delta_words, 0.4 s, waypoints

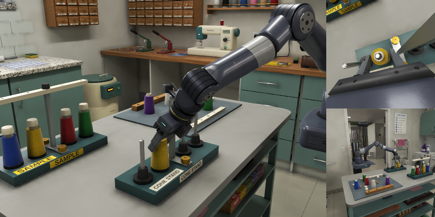R -13 359 796, -44 83 35, 62 0 78, 55. Base. Camera 1274, 0 31 95, 100 1 0

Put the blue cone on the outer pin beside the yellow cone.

R up 59 tipaway 0 B500500500
